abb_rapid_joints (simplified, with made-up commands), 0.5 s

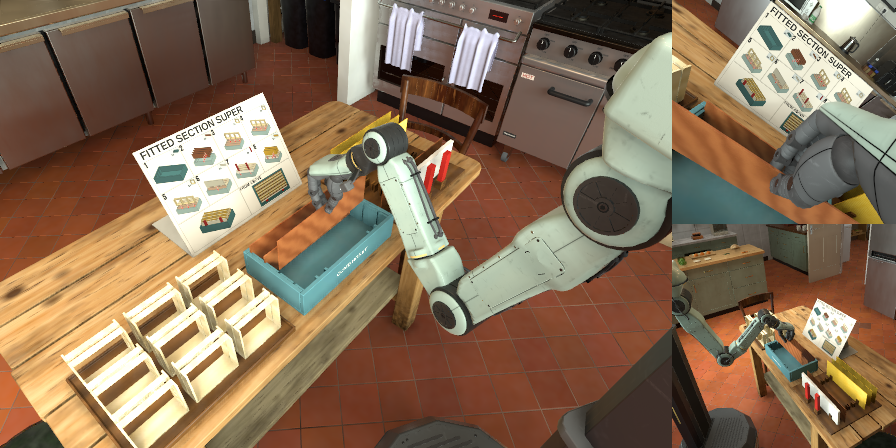R joints -16 15 120 10 -96 -10, 578 201 181, 4 3 -100, 86 51 5, 0, tips 19 46 149, 31 64 150, 8 65 150, -14 50 69. Torso joints 617. Base. Camera -170 447 871, 68 -25 -69, -32 -95 2
MoveAbsJ [-16.1,15.1,120.1,9.7,-96.4,-10.3], v10, fine, tool0;
g_MoveTo 0.0;
Set_thumb [19.5,46.4,148.9];
Set_index [30.7,64.3,150.2];
Set_middle [8.3,65.3,149.8];
Set_ring [-13.5,50.4,69.2];
Set_torso [617.0];
Set_base [0.0,0.0,0.0];

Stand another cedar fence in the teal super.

MoveAbsJ [-17.4,14.2,120.0,6.7,-95.0,-9.3], v30, fine, tool0;
Set_thumb [20.5,53.7,147.1];
Set_index [29.9,60.9,149.1];
Set_middle [8.0,62.7,148.6];
Set_ring [-13.5,50.4,69.1];
